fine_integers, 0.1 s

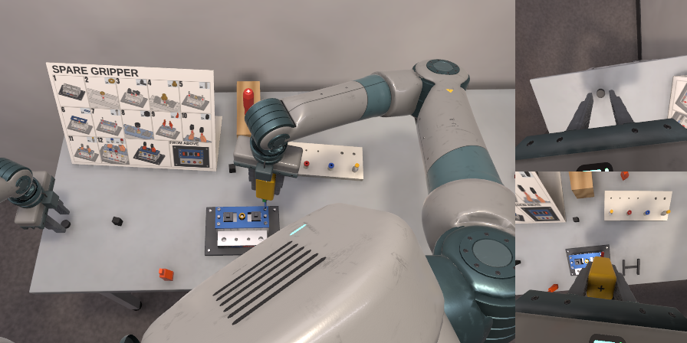R 425 -108 213, 0 -1 -100, -51 -86 0, 42. L 571 407 35, 0 0 -100, 96 -29 0, 39. Base. Camera 72 36 1053, 42 -15 -90, -31 -95 1
42488,-10845,21272,30219,-8380,80,4172,57052,40744,3540,-25257,-18664,32,3944,0,0,0

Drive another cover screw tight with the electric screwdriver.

42466,-10829,22906,30182,-8400,82,3172,56970,40764,3586,-25262,-18670,18,3944,-5,-4,-1
